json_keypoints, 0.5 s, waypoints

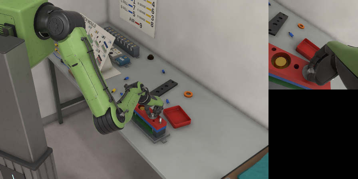R 364 -390 107, 4 0 -100, 80 -60 4, 10, tips 15 34 124, 24 60 126, 6 58 124, -10 43 56. Base. Camera -690 -752 1085, 73 32 -60, 42 -91 2
{"arm": {"points": [358.6, -390.4, 226.5, 351.8, -381.3, 106.0, 376.0, -399.7, 107.1], "thumb": [15.2, 33.8, 124.1], "index": [24.2, 60.1, 126.0], "middle": [6.3, 58.2, 124.4], "ring": [-10.1, 43.5, 55.6]}, "base": [0.0, 0.0, 0.000]}

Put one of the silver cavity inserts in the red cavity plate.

{"arm": {"points": [358.9, -390.8, 225.3, 344.8, -376.2, 104.6, 383.4, -405.5, 106.3], "thumb": [15.0, 23.7, 124.2], "index": [23.4, 68.7, 125.5], "middle": [6.3, 67.8, 125.0], "ring": [-10.1, 41.0, 60.6]}, "base": [0.0, 0.0, 0.001]}
